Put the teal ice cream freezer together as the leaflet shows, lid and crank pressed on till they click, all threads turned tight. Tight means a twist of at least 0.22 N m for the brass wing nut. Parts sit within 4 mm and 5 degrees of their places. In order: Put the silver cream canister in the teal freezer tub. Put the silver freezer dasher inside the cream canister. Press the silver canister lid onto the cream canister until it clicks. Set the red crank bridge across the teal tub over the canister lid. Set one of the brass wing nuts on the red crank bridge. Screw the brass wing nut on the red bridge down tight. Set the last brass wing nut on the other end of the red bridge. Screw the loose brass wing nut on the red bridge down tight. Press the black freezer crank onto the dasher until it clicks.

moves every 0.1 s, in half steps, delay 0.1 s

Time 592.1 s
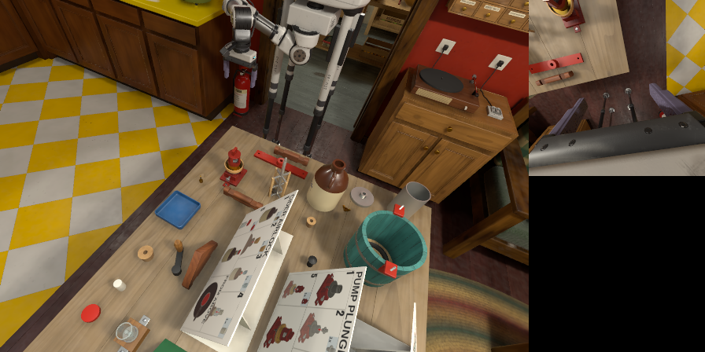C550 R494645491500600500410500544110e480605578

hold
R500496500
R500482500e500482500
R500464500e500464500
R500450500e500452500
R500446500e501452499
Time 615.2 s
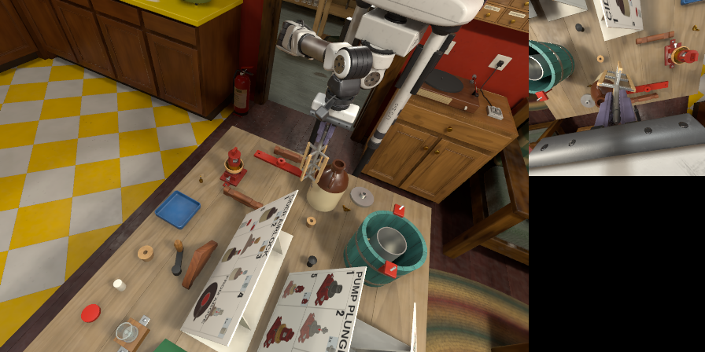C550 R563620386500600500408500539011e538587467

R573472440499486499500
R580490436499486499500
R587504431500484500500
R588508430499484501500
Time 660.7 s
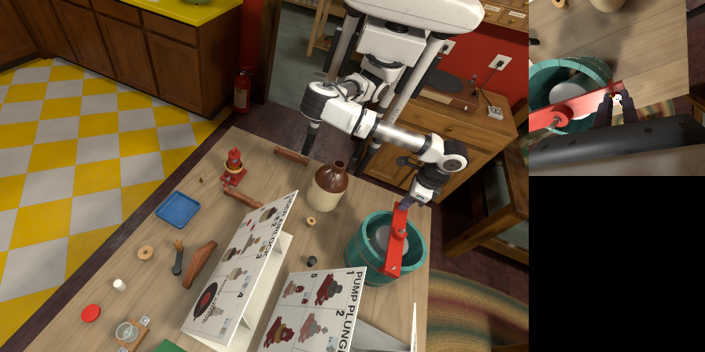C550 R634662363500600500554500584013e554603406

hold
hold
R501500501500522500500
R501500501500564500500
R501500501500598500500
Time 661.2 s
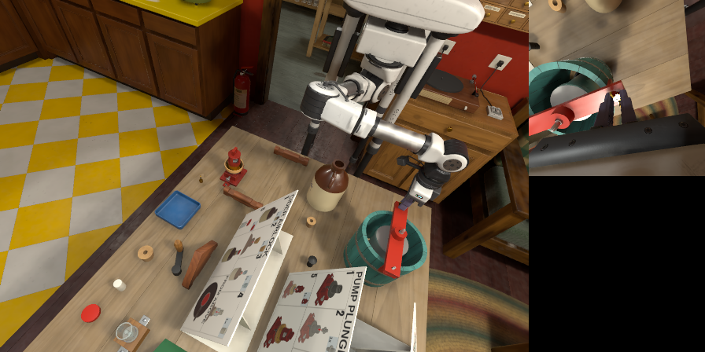C550 R634662364500600500575500566013e554602406

R501500501500610500500
R500500500500610500500
R500500500501610501500
R500500500501610501500
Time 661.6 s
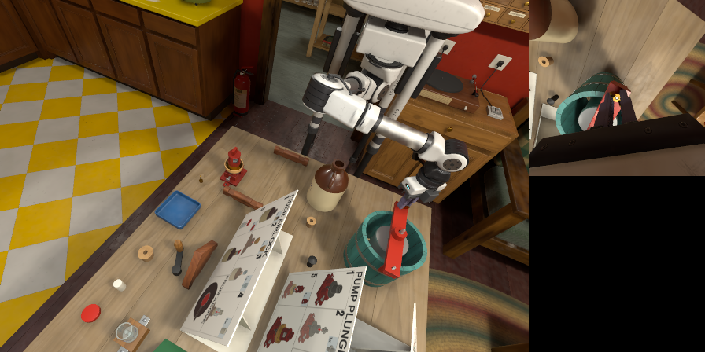C550 R634662364500600500600500505013e555596407

R500500500500612500500
R500500500500612500500
R500500500500612500500e500500500
R500500500501590501500e496516496
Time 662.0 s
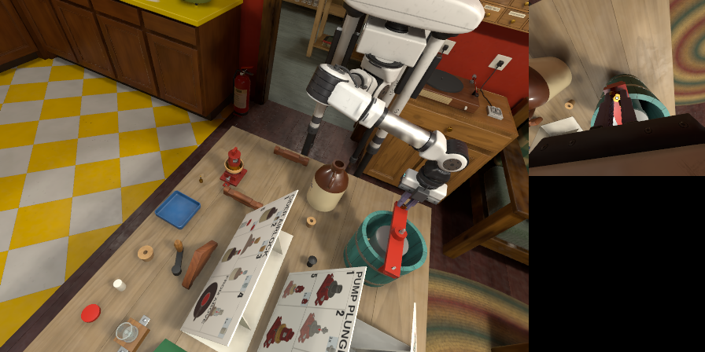C550 R634662363500600499576500435013e556591408

R499500501501550499500
hold
hold
R499500501501506501519
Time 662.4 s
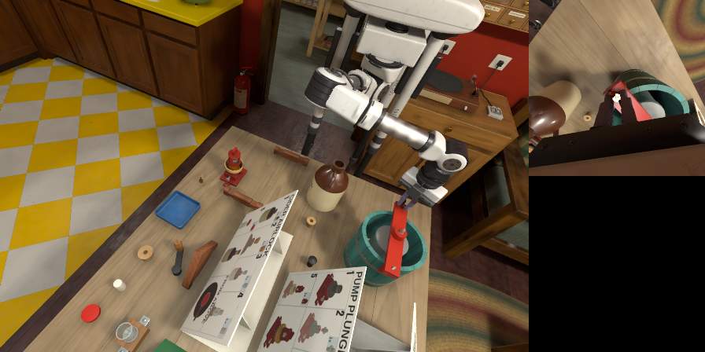C550 R634662363501600499562499421013e555594408

hold
hold
hold
hold
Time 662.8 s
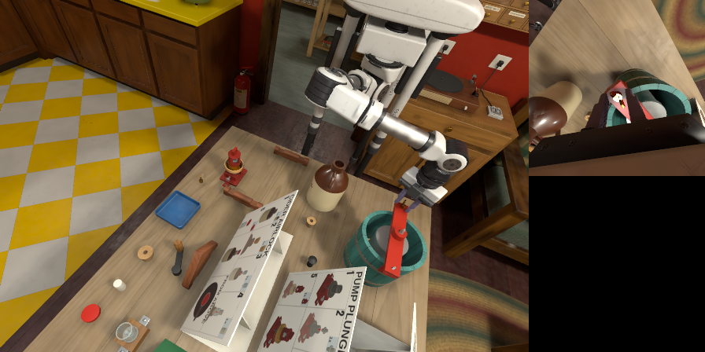C550 R634662364500600500560500420032e556593408

hold
R500496500
R494474500500498500500
R482454504500496500500
R446454515500492500500
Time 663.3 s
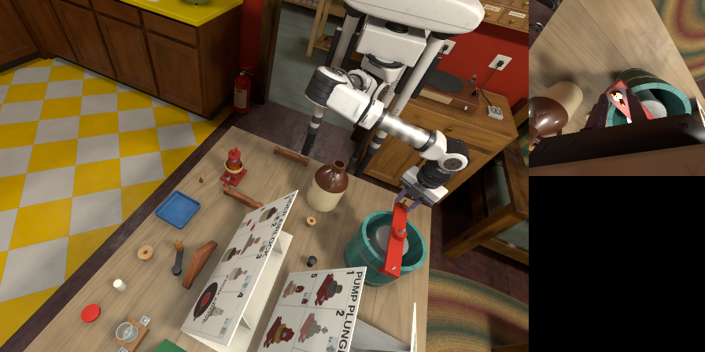C550 R634659364500600500561500420032e555591410

R411468525500488500500
R390478529500484500500e427510588
R386480531500482500500
R386480531500482500500
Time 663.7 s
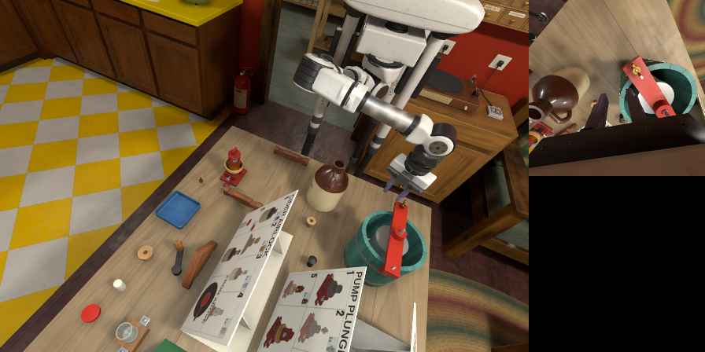C550 R613652370500600500569500427032e542592426

R386480531500484500500
R386480531501484501500
R386480531501484501500
R389482531501484501500e468522592
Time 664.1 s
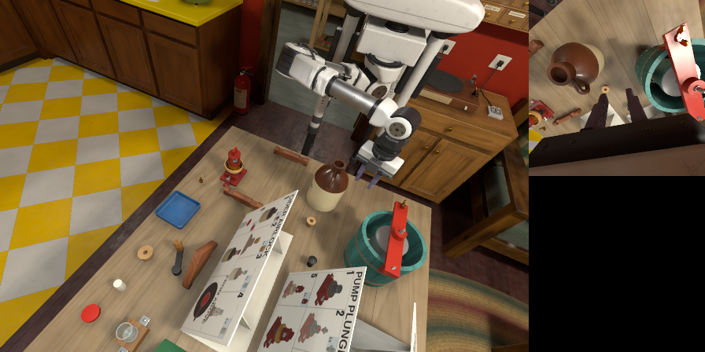C550 R593649375500600500576500435032e533594447

R389480531500482500503e475526588
R386480531500482500500e481524585
R386480531500484500500e487518582
R386480531500484503500e492516571
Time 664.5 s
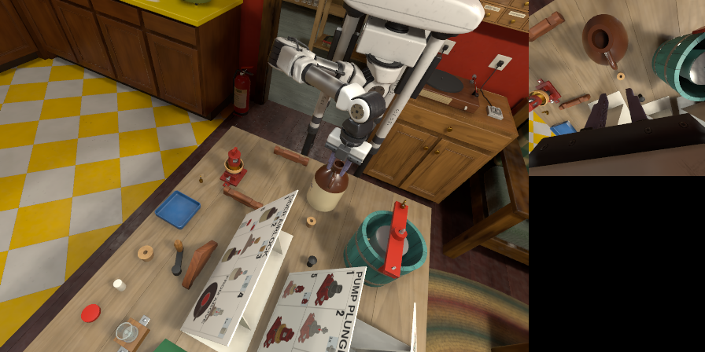C550 R570645382501600500583499444032e529599464

R387482529500482503500e499500566
R387482529501482501500e502496561
R387480532500484500500e509478559
R387480532500484500500e512474554
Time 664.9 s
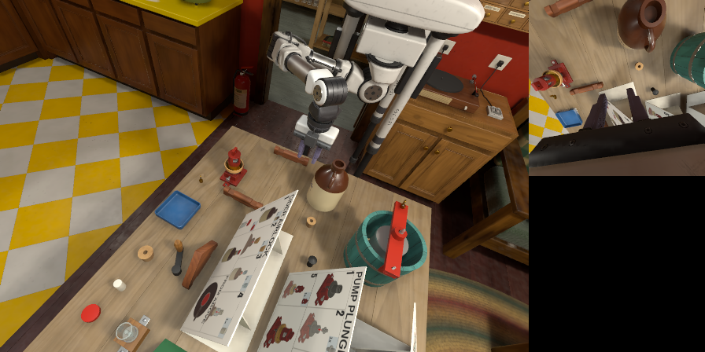C550 R547641388500600500589500455035e530599477

R386480531501484501500
R387480529500482503500
R387482529499482501500
R386482531500482500500e506490517
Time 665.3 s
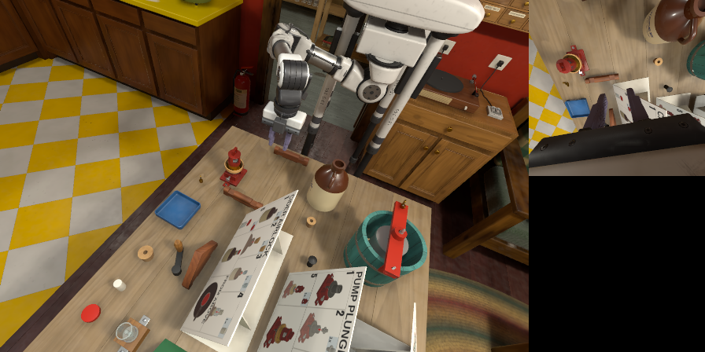C550 R524636395500600500594500465035e531597484

R387482532501484501503e509474508
R389484531501484501500e506480500
R393488529500482503500
R400504525499482501500
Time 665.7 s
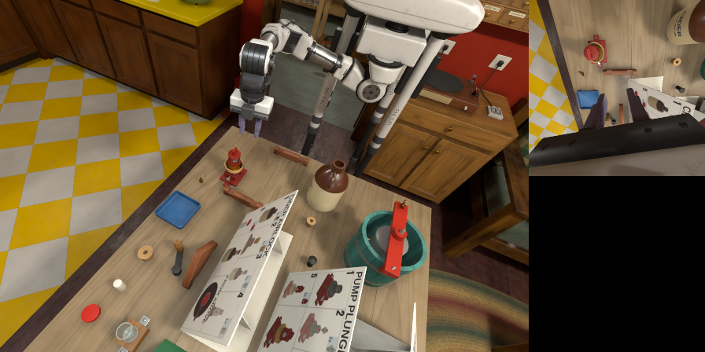C550 R502633402501600500597500476036e532594484

R410520523500484500500
R421538521500484500500
R429554518500482503500
R441574515500482503500
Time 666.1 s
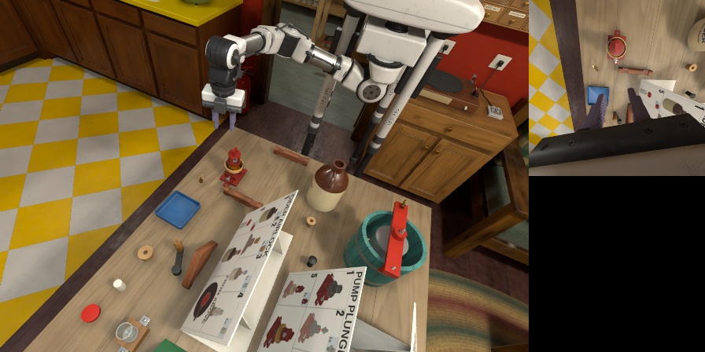C550 R484638407501600500599499488038e530599482

R451588513501482501500
R458602512500484500500
R462610510500484500500
R466614509499484501500
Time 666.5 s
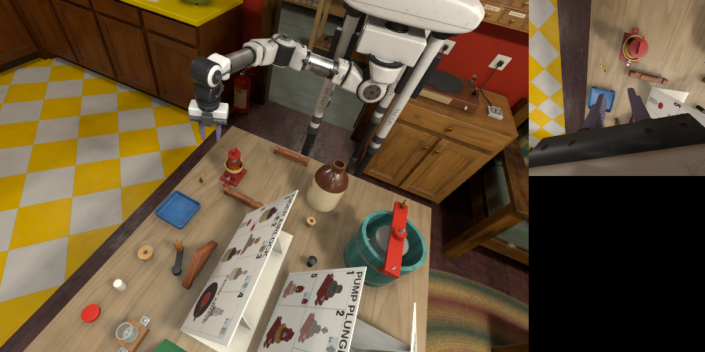C550 R474656410501600500600499500038e528609481

R466614509499482501500
R465612510500482500500
R463612509500484500500
R468612507501486501500
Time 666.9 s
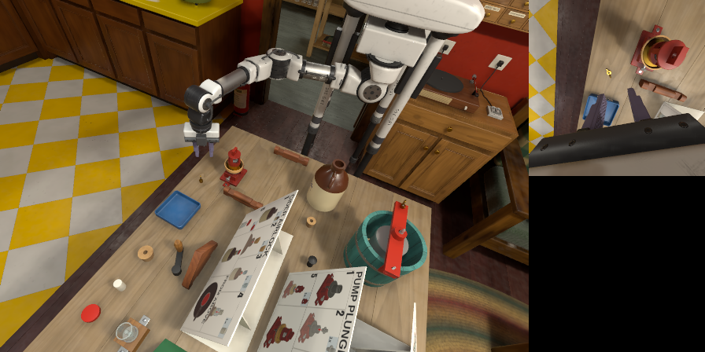C550 R467679412501600500599499512038e527621478

R473608507500488503500
R484590504499492501500
R492570503
R499544499500498500500
